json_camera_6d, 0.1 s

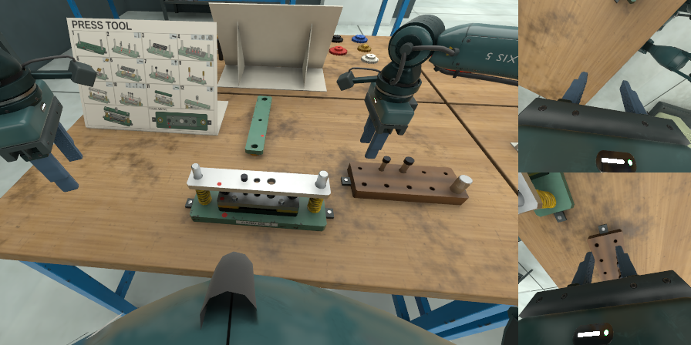R 236 -59 521, -1 67 74, 8 -74 67, 39. L -302 -7 387, 0 67 74, 37 69 -62, 60. Base. Head -5 48. Camera 1324, 0 -67 -74
{"right": {"position": [0.236, -0.059, 0.521], "rotation": [-0.996, -0.066, 0.052, 0.084, -0.739, 0.668], "gripper": 0.039}, "left": {"position": [-0.302, -0.007, 0.387], "rotation": [0.931, -0.272, 0.244, 0.366, 0.693, -0.622], "gripper": 0.060}, "base": [0.000, 0.000, 0.000], "head": [-0.087, 0.837]}

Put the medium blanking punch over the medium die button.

{"right": {"position": [0.281, -0.066, 0.533], "rotation": [-0.996, -0.064, 0.056, 0.085, -0.740, 0.667], "gripper": 0.039}, "left": {"position": [-0.302, -0.008, 0.387], "rotation": [0.931, -0.272, 0.245, 0.366, 0.693, -0.621], "gripper": 0.060}, "base": [0.000, 0.000, 0.000], "head": [-0.088, 0.837]}
